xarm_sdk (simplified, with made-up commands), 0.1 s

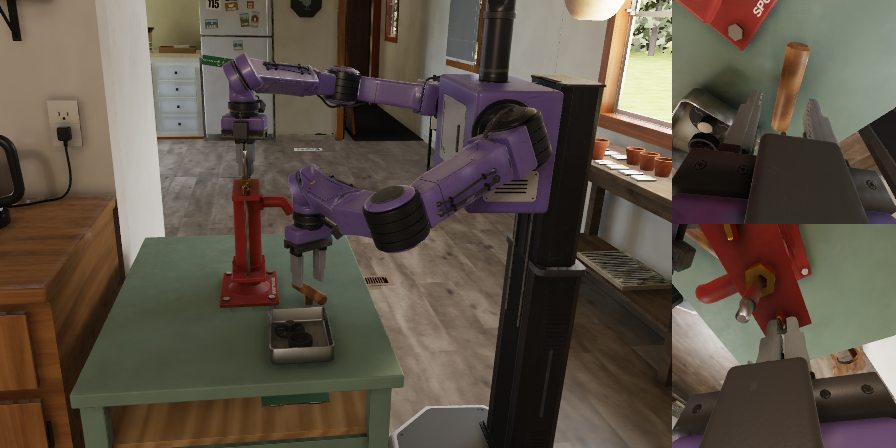R 584 -45 277, 0 0 -100, 99 -13 0, 7. L 444 82 66, 1 1 -100, -82 -58 -1, 46. Base. Camera 453 1287 616, -5 -94 -33, -100 5 2
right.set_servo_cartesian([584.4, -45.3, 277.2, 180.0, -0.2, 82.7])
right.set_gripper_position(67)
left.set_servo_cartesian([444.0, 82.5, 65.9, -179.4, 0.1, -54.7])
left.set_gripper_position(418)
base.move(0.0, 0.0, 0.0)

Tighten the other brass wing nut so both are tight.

right.set_servo_cartesian([584.6, -45.1, 277.3, 180.0, -0.2, 76.6])
right.set_gripper_position(2)
left.set_servo_cartesian([444.1, 82.5, 65.8, -179.4, 0.1, -54.7])
